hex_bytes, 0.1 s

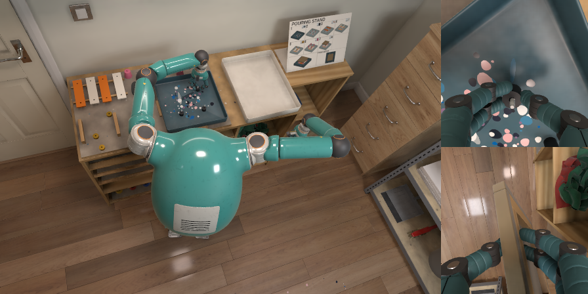R 598 1490 824, 0 100 1, -25 -1 97, 9, tips 0 -13 144, 12 13 145, -12 12 146. L 57 1420 1098, 0 100 -1, 96 0 -29, 11, tips 0 14 145, 12 -11 146, -12 -17 147. Base. Camera 1476, 11 88 46, 99 -13 0

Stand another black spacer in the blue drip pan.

800800800800800800FF38008008008008008008008008007FD80382E800800800FFF800800800800800800800800800800800800
